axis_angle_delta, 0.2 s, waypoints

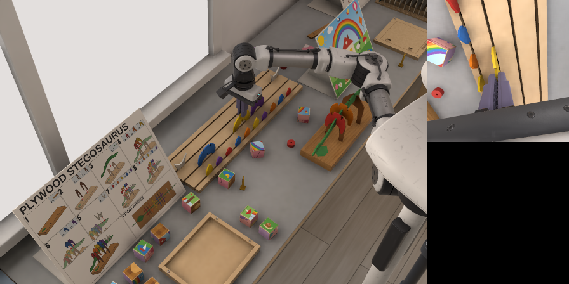R 761 65 79, -1 0 -100, 96 26 -1, 3. Base. Camera -103 800 1232, 53 -38 -75, -59 -81 -1

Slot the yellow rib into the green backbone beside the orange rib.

position: -0.6 -0.7 3.0; rotation: 0.00 -0.02 -1.00 2.5; gripper: 0.0
base: 0.0 0.0 0.0
